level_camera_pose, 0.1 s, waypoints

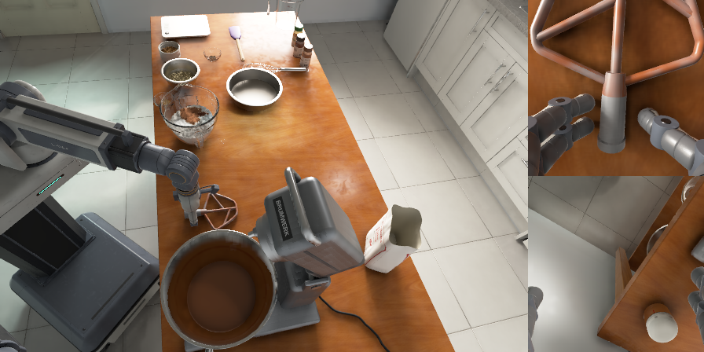R -231 724 -34, 0 100 0, 70 0 72, 126, tips 0 -75 146, 12 74 147, -12 74 147. L -145 887 439, 0 100 0, 22 0 -98, 38, tips 0 28 145, 12 -27 146, -12 -27 147. Camera 906, 7 83 55, 100 -8 0
R442681241500600500570500572126t500500500i500500500m500500500 L464722360500600500522500402038t500500500i500500500m500500500

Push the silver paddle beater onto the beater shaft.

R442681241500600500569500572126 L464722360500600500522500402027t500495500i500504500m500505500
